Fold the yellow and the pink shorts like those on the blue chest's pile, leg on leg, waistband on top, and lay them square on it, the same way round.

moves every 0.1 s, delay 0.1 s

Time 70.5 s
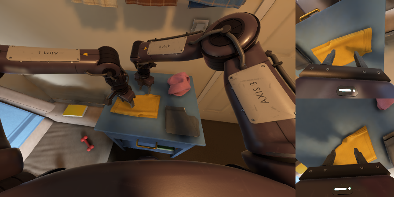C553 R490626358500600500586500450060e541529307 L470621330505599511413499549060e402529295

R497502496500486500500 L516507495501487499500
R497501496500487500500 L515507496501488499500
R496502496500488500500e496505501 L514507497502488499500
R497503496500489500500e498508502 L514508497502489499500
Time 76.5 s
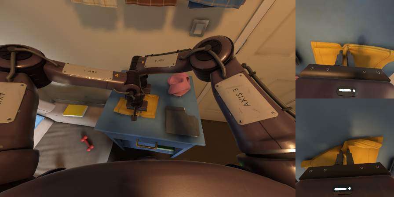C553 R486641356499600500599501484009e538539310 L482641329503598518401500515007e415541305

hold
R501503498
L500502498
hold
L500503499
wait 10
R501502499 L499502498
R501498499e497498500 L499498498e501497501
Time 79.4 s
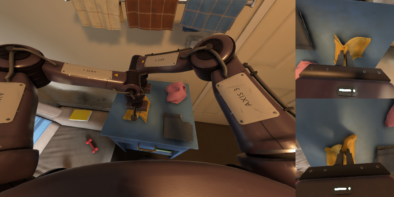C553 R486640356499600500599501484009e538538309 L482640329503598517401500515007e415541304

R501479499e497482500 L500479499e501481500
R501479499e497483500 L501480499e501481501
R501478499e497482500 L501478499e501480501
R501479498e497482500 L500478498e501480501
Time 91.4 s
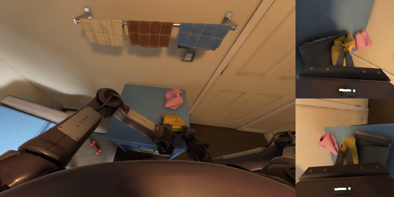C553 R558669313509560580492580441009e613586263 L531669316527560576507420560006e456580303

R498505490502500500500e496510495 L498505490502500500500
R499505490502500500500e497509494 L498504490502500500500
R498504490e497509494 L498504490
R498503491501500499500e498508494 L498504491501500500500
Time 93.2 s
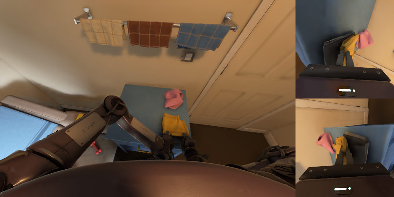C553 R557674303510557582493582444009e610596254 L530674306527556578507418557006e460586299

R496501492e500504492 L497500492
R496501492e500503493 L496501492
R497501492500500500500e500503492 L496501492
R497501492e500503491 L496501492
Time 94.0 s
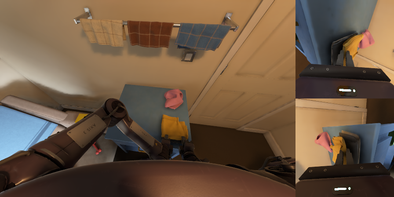C553 R555676298510557582493582444009e609599247 L528676300527556578507418557006e459589298

hold
hold
L499500499
R499499499500500500516 L499500499500500500517
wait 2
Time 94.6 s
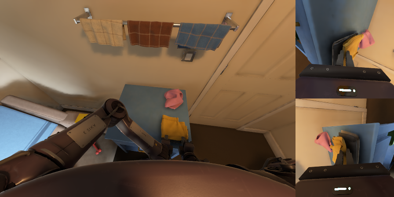C553 R555676297510557582493582444009e609599247 L528676300527556578507418557006e459589298

L499499499
hold
hold
hold
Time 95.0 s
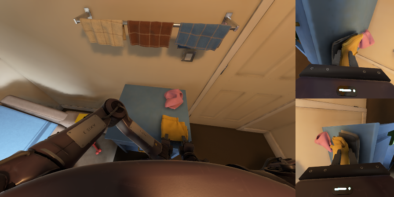C553 R555676297510557582493582444025e609599247 L528676300527556578507418557023e459589298

hold
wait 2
R498499493e501500493 L499499493
R498499488e501501486 L499499488
R498499484499500500500e501500483 L498498484499500500500
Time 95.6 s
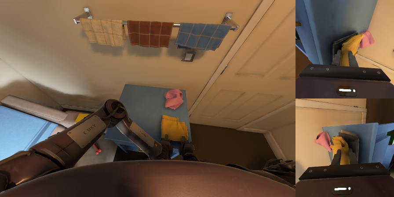C553 R554676295509557582493582444025e609599243 L527676298527556578507418557023e459590297

R498498483e502499484 L497498483498500500500
R497496483498500500500e502498485 L497497484498499500500
R497495484497500500500e503497487 L497496485497500500500
R497494486497500500500e504496490 L498494486496500500500
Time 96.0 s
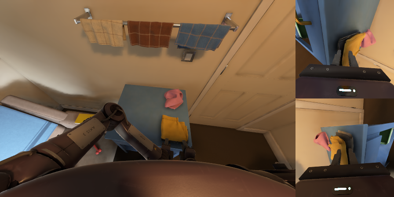C553 R554674288509560579493580440025e610599237 L527674291527560575507421560023e456593296

R498493488496500501500e505494493 L498492487496500500500
R498490488494500501500e508489493 L498490488494500501500
R498486489493500500500e509487492 L498487490493500501500
R498484491492500501500e510484492 L499484492492500501500
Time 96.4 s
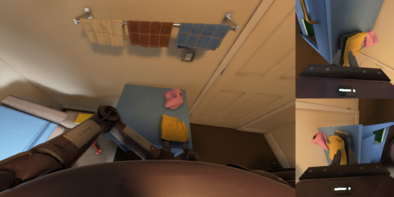C553 R553670283509566574492575434025e613595233 L526670286526566570508426567023e449597295

R499483494491500501500e511483493 L499483493491500501500
R499484495492500501500e509484494 L499484495492500500500
R498486496493500501500e507487496 L499486497494500500500
R499491498e504492498 L499491498
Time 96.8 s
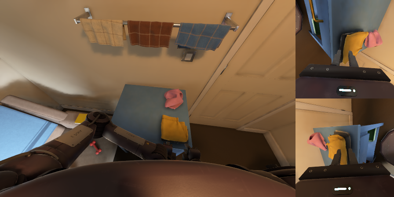C553 R553663281507575565490566425025e617588231 L526663284525575562509435575023e439604290

L499497499499500500500
R499499499500500500500
R499500499
hold
hold
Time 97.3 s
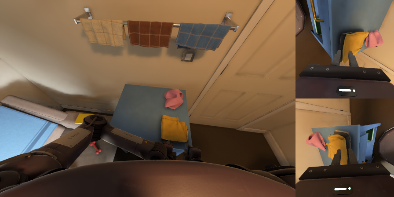C553 R553663281507576564490565425025e617588230 L526663284525575561509436576023e438605289

hold
R499500500
hold
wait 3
Le504503497
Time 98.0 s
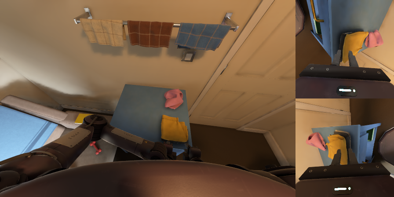C553 R553663282507576564490565425025e617588231 L526663284525575561509436576023e438605289

hold
Le508504495
hold
R499499499500500500540 L499499499500500500540e509504495
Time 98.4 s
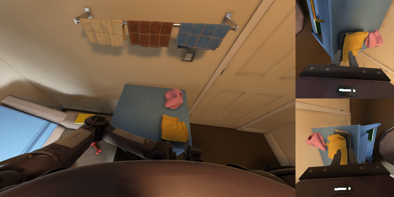C553 R553663282507576564490565425025e617588231 L526662284526575561509436576023e441606288

R499499502497499500540 L494500501497500501540e502503496
R500498507493499500540 L490500505494499501540
R501496510491498500540 L485501508492499501540
R500496511490497500540 L484500508490500501540
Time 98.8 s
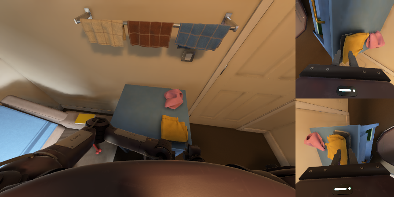C553 R553663284506580559491560420034e620583234 L523663286524579556509441580026e437606288

R499496510491498500529 L486500507491500501537
R500496506493499500500 L490500504494500501500
R498497504494498501500 L492499503495500500500
R497497504494498501500 L492499502495500500500
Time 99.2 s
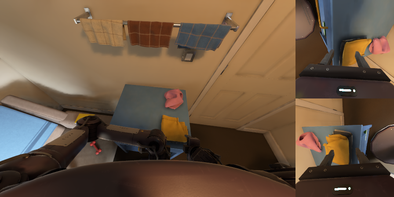C553 R554661288505587549494549413070e624571239 L518663289523586546510451586070e431605288

R499498503494499500500 L491499504495500501500
R498499503495499501500 L491499504495500501500
R501498503494499500500 L491499504495500500500
R502498503494499499500 L492499503495500500500e493493504
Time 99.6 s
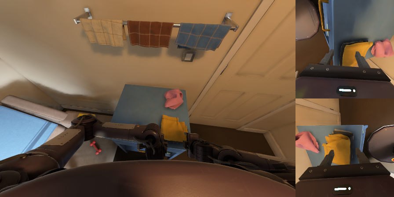C553 R553660291503591542495542410070e625566242 L515663291522589539510458590070e427604289

R502498503494499500500 L492499503495500501500e495492506
R502498504493499500500 L491499504495500501500e494491507
R502496508490498500500 L487498506492499501500e489486509
R502495512488497499500 L483497507489499501500e485482510
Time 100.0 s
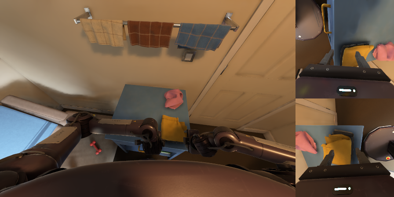C553 R555659294503594533497534406070e623574246 L511663293521592532510466593070e423599292

R501495512488498499500e487525525 L483497508489500501500e485482510
R500495510489498500500e489515526 L485497506490500501500e487484508
R498495508490498500500e492501529 L486497505491500501500e489486506
R499495508490498500500e495487533 L487497504492500501500e490486505
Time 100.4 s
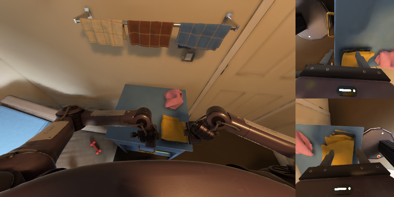C553 R556657299502598517500517401070e619579256 L505661296520597516510481598070e417592295

R500494510490498499500e495480535 L487497504491500501500e490486505
R500493511490498499500e493478534 L486496505490500501500e490485505
R500492512489498500500e492478531 L485495506490500501500e490485504
R500491515487497500500e488475534 L482495506488500501500e490483505
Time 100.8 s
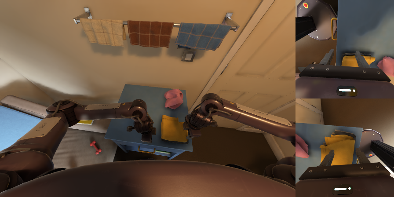C553 R556655303503600502503502400070e616570270 L499660298518598502511496599070e413586297

R499489518484497500500e481470541 L478494506485500502500e490480506
R499486522482497500500e475467544 L476491508487499501500e487478504
R500484523482496500500e468466543 L476490509492499499500e482478500
R500484524488494499500e468470536 L476490510497499497500e478476497
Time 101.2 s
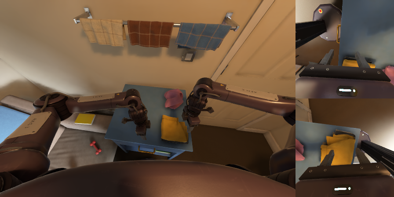C553 R556650312503597477508477403070e606556288 L490657302517597484510514599070e406576298

R499484526496491498500e472475527 L476489509500498497500e475473495
R499485527503488497500e475476520 L477487509502498496500e476477492
R499486529507487496500e477474516 L478485510502499496500
R498485530508487496500e475471514 L477484510502499496500
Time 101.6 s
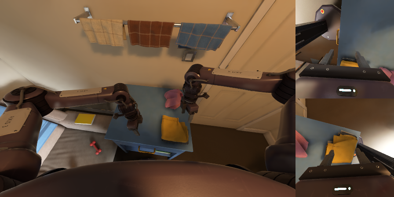C553 R556643326511596475523473406070e596545297 L479651307523596485508513599070e395567294

R498485531508486497500e475470511 L477483511502498496500
R497485532508486497500e476474509 L478481510501498496500
R496484532508487497500e478482508 L479479510502498496500
R496484531508487497500e481487506 L479478510502498496500
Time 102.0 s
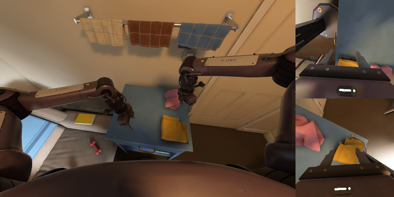C553 R556637339519597488539481410070e587533300 L470644311529595488506511599070e385562285

R495483530508487497500 L479478509501499496500
R494483530508487497500 L480477508502499497500
R494483531508487497500 L481476508502498497500
R494483530508487497500 L481475507501498496500
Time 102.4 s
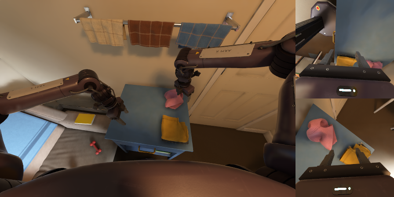C553 R553630353524597503556489418070e581528302 L461634316534594491505507600070e378558277

R493483530508488497500 L482475507501499496500
R493484528507488497500 L483474506502499497500
R493484528507488497500 L483474506502499497500
R493483528507489497500 L484474505501498497500
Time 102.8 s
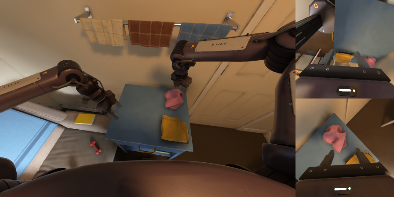C553 R550623366527595519570494429070e576525303 L453623319540592494503505600070e373554269

R492483526507489498500 L485475505501498497500
R492484525507489498500 L486475504501499497500
R493485524506490498500 L487475503501499497500
R493485523506491498500 L488476503501499497500e496489492
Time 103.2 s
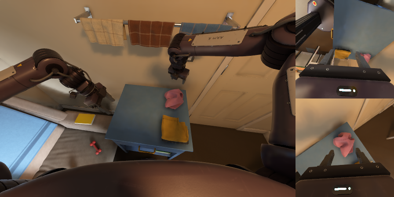C553 R546616378526591532581498441070e572523303 L446612322544590497501503600070e371552264

R493485522506491498500 L488478503501499497500e498488493
R493486520505491498500e495506504 L490478502502499498500e498490494
R493487519505492498500e497509505 L491480501501499498500e499491495
R495489517504493499500e496508504 L492481501501499498500e499493497
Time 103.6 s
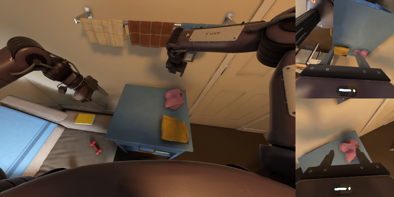C553 R543610388524587542588499453070e570524304 L441602323548588500499501600070e369547259

R495489515504494499500e496507504 L492482501e500494498
R497493509503496499500e497507503 L495488500500500499500e499496501
R499497503e498505503 L499495499500500499500e501497502
hold
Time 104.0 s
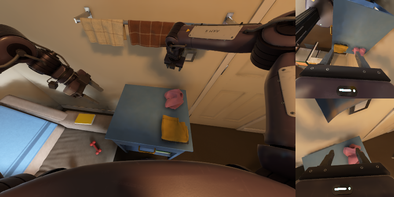C553 R541606394522585548591500459070e570526305 L437597324550587500498500600070e369545258

hold
hold
hold
L502499499
R503498498 L504499499
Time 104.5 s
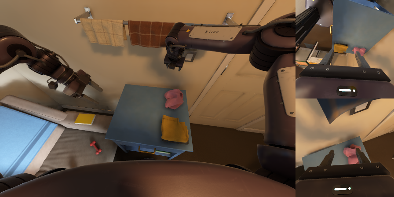C553 R541607394522585548591500459070e570527305 L438597324550587500498500600070e369546258

hold
hold
hold
hold
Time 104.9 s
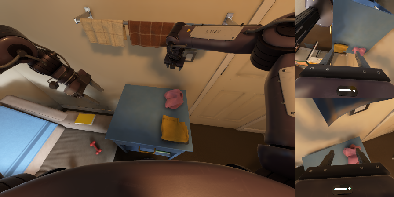C553 R541606394522585548591500459070e571526305 L438597324550587501498500600070e369546258

hold
R501501498
R501504498e497506501 L501503498e501504503
R502509499e497512501 L502509498e501510503
R501515499e497518501 L502515499e501516504
R501520499e497522502 L501520499e501519504
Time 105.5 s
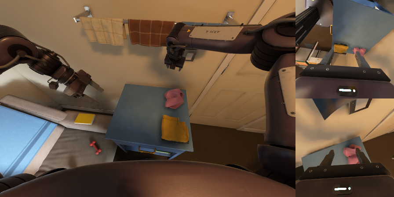C553 R541607394522585548591500459070e570527305 L438597324550587501498500600070e369547258

R501525499e498524502 L501524499e501520503
R501522499e498523502 L501522499e501519503
R501517498e498520501 L501518499e501518503
R502516498e498519501 L501516498e501518503
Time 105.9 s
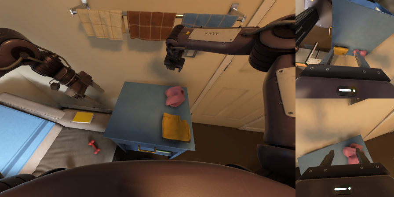C553 R541608394522585548591500459070e571528305 L438599324550587500498500600070e369547258

R502516498e497519501 L501515498e501517503
R501517499e497520501 L501517499e501517503
R501517499e497521501 L502517499e501518504
R501519499e497522501 L501519499e501519504
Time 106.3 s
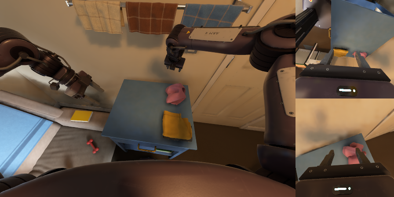C553 R541608394522585548591500459070e570528305 L438598324550586501498500600070e369547258

R501520498e498522501 L501520499e501520503
R501520498e498522501 L501520499e501520503
R501519499e498522501 L501519498e501520503
R501518499e497521501 L501518498e501519503
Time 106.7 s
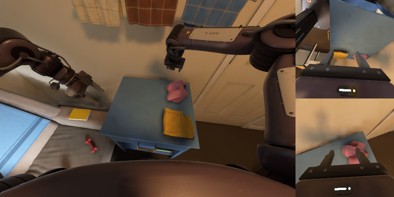C553 R541608394522585548591500459070e570528305 L438599324550586501498500600070e369547258

R501517499e497521501 L501517499e501519503
R501519499e498522501 L501518499e501520503
R501519499e498522501 L501519499e501519503
R501519498e498521501 L501519499e501519503
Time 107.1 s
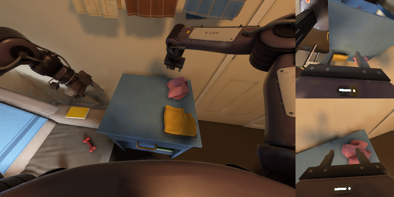C553 R541608394522585548591500459070e570528305 L438598324550587500498500600070e369547258

R501516498e498520501 L502516499e501518504
R501511499e498517500 L501511499e502516504
R501505499e497510500 L501504499e501509503
hold
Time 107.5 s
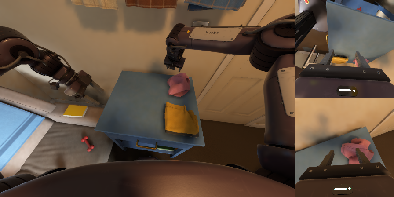C553 R541607394522585548591500459070e570526305 L438597324550586501498500600070e369546258

hold
hold
hold
R501506500500500500495 L501500499
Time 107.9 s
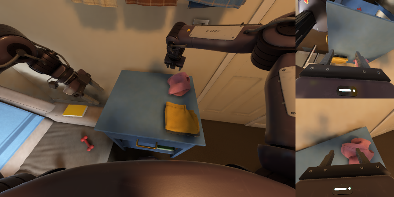C553 R541606394522585548591500459070e570526305 L438596324550586501498500600070e369545258

R501511500
R500515501
R500517501e498515505
R501519501e500520506
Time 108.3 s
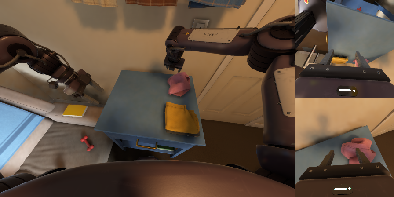C553 R541612395522585548591500459070e570530306 L438597324550587501498500600070e369545258

R501520501
R501521501
R500520502
R500520502
